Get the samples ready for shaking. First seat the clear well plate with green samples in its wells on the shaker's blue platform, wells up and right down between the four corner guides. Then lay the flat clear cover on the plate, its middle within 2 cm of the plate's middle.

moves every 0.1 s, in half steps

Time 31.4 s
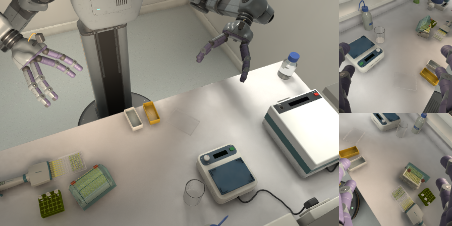C555 R425692409570563466479473406152t522413676i522587676m478587676r478413676e338723497 L560697442459551424410491542152t522588676i522412676m478412676r478588676e554720576

Lt500499500i500501500m500501500r500499500
R495498498 L494502496t500491500i500509500m500509500r500491500
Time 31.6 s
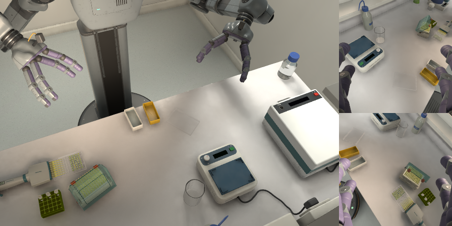C555 R425692409570563466479473406152t522413676i522587676m478587676r478413676e338723497 L560697442459551424410491542152t522587676i522413676m478413676r478587676e554720576

R487496495 L485508491500504500500t500488500i500512500m500512500r500488500
R473492487 L469516478501508497500t500489500i500511500m500511500r500489500
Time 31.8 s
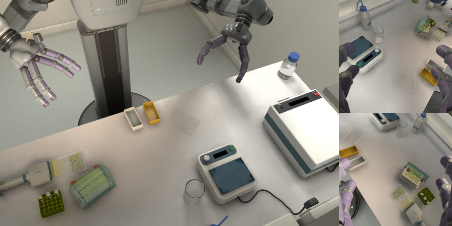C555 R423691409570563466479473406152t522413676i522587676m478587676r478413676e338723497 L558699440458551425411491544136t522577676i522423676m478423676r478577676e554720575

R459490480 L453524466502510495500t500492500i500511500m500511500r500489500
R451488475 L436532455502512495500t500495500i500511500m500511500r500489500
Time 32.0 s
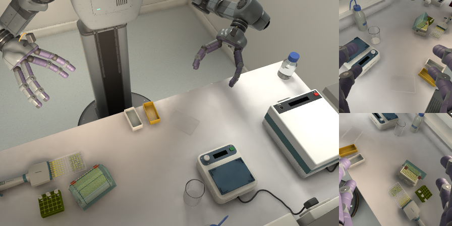C555 R418690406570563466479473406152t522413676i522587676m478587676r478413676e338723496 L552702436456553428412493548125t522572676i522429676m478429676r478571676e556719574

R445486473 L421540453502514495500t500495500i500511500m500511500r500489500
R446486475 L413542452502516495500t500494500i500504500m500504500r500496500
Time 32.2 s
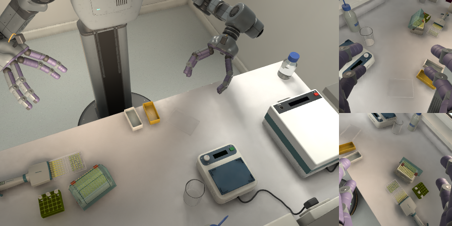C555 R412688403570563466479473406152t522413676i522587676m478587676r478413676e337723495 L542707431453555431415494553115t522569676i522435676m478435676r478565676e558718571

R447486477 L408542456502516495500t500493500i500504500m500504500r500496500e512506462
R449484476 L408540461502514495500t500502500i500502500m500502500r500498500e507510460
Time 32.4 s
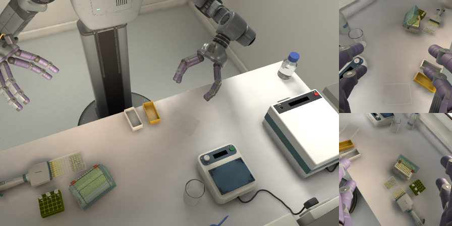C555 R407687401571562466479473406152t522413676i522587676m478587676r478413676e336722493 L535710427451556434418495557111t522566676i522436676m478436676r478564676e560719567

R451486475 L406540463502514495500t500495501i500516500m500516500r500484500e504512457
R459488480 L403540465503514497500t500498500i500501500m500501500r500499500e500516454
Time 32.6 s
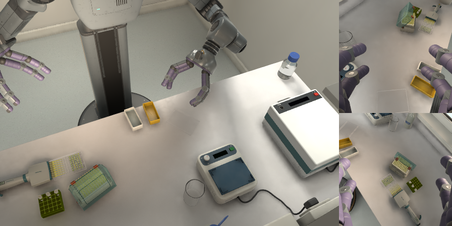C555 R402685399570562466479473406152t522413676i522587676m478587676r478413676e335721491 L524715423449558437421496561108t522567677i522440676m478440676r478560676e561720562

R470492486 L402540468501512497500t500494500i500505500m500505500r500495500e495520452
R484496492 L402538469501512497500t500498499i500494500m500494500r500506500e490522450
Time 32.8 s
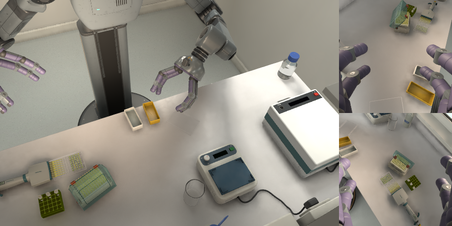C555 R398685397570563467479473406152t522413676i522587676m478587676r478413676e334720490 L511720419446559440424497565100t522562677i522443676m478443676r478557676e560722556

L403538471502512495500e483524444
L401538472502512495500e478526442
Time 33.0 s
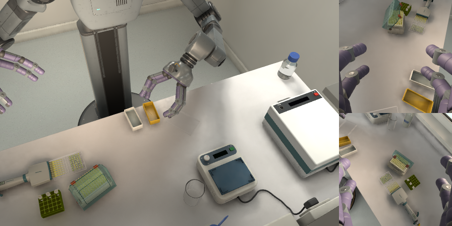C555 R398684397570563466479473406152t522413676i522587676m478587676r478413676e334720490 L500725416445561443427498569103t522561676i522440676m478440676r478560676e559724550

L400538473501512497500e474526444
L400536473501512497500e469526442
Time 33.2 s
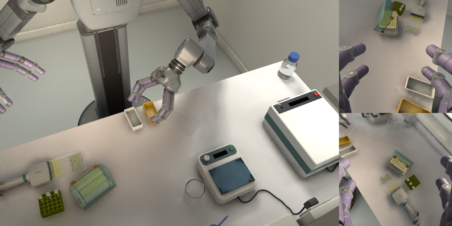C555 R398684397570563466479473406152t522413676i522587676m478587676r478413676e334720490 L489729413443562446431498572103t522561676i522439676m478439676r478561676e556727544

L401536472503510497500e464524439
L401536470503510497500e461522438
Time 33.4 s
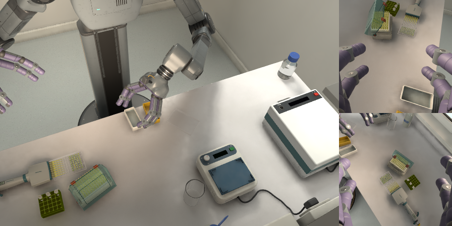C555 R398684397570563466479473406152t522413676i522587676m478587676r478413676e334720490 L481732411442563449433498574103t522561676i522439676m478439676r478561676e552730537

L401538470500512496500e457520440
L402538469500512496500e455520439
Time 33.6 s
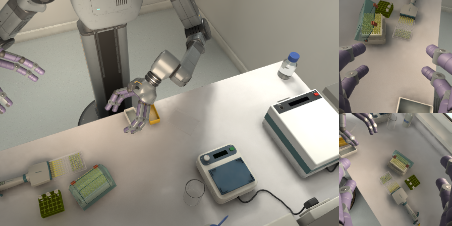C555 R398684397570563466479473406152t522413676i522587676m478587676r478413676e334720490 L467737407440565452437499578103t522561676i522439676m478439676r478561676e547732531

L402538468503512497500e452516438
L403538465503512497500e449512435
